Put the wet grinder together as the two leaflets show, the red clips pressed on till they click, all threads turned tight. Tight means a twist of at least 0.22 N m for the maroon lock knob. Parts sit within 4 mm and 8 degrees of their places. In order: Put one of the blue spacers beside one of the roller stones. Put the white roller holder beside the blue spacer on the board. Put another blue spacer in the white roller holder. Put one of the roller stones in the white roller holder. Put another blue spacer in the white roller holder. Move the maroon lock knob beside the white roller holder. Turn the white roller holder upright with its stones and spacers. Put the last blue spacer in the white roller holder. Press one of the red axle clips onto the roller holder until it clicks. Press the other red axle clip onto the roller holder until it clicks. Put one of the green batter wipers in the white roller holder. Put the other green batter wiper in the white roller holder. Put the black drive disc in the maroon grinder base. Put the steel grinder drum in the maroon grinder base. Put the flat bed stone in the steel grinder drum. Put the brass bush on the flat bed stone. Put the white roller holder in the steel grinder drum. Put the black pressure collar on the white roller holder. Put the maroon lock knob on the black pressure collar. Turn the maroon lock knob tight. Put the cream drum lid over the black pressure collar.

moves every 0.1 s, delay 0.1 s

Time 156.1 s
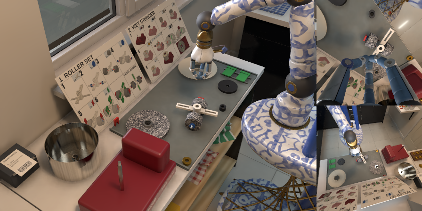C543 R543726534500600500469500405000t500492647i507503646m494503647e613627515

B500544500
B500547500
B500549500
B500552500
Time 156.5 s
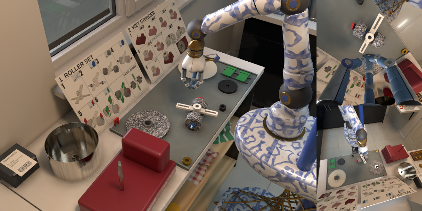C543 R534726520500600501469500405000t500492647i507503646m494503647e605627503

B500553501
B500554501
B500553500
B500552500
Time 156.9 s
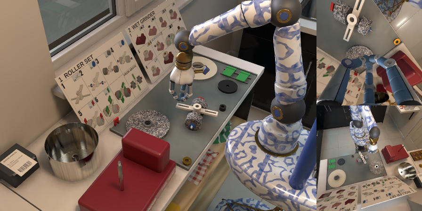C543 R520726499500600501469500405000t500492647i507503646m494503647e589627480

B500550500
B500547500
Rt500503498 B500545500
B499541500
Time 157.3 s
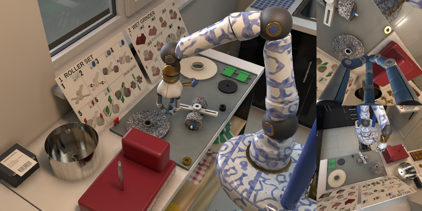C543 R510726483500600501469501405000t500492647i507503646m494503647e581627466

B499536500
B500531500
B501525500
B500520500
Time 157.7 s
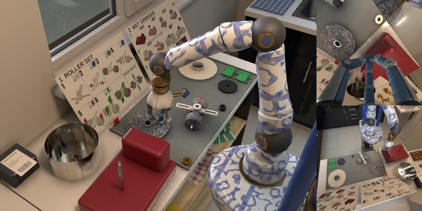C543 R501726468500600501469501405000t500492646i507503646m494503647e571627451

B500514500
B500507500
hold
hold
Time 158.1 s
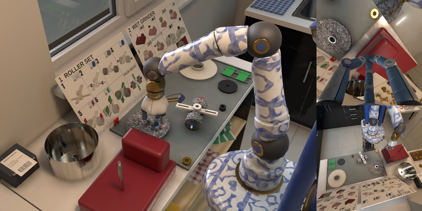C543 R498726464500600501469501405000t500492646i507503646m494503647e569627448

hold
hold
hold
hold
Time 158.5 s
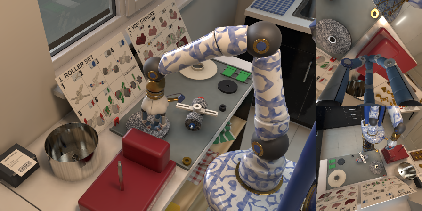C543 R498726464500600501469500405000t500491646i507503646m494503647e569627448

R498499503500504500500t500501499i498499498m502500498
R494499507500508500500t500491500i507504500m492505500
R490499513500514500500t500480500i517510500m482511500
R486498518500519500500t500478501i519511501m479512501
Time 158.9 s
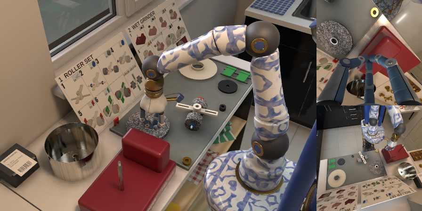C543 R497725466500600501461500408007t500487646i510504646m491505646e568627449

R483498522500523500500t500486500m485509500
R482499523500525500500i507505500
R482501523500526500500
R482502523500526500500
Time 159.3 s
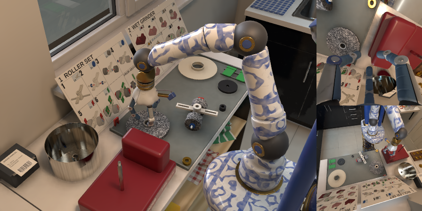C543 R489725476500600500432500427045t500469646i526514647m474515646e562631455

R481502524500526500500
R481503524501525500500t500501500i499500500m501499500
R482505523501525500500
R482506523501526500500
